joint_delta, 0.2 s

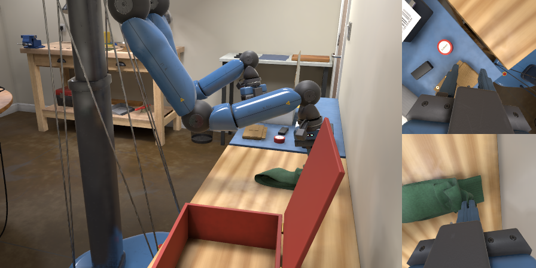R joints 2 25 85 -3 -99 -73, 619 -243 72, 19 -6 -98, 93 -32 20, 3. L joints -3 7 117 12 -112 -60, 484 150 102, 17 -21 -96, -93 -36 -9, 43. Torso joints 666. Base. Camera 321 -1274 544, -4 94 -34, 100 4 0

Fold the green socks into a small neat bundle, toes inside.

R500499500500501500498 L500500499500500500500 B500500500
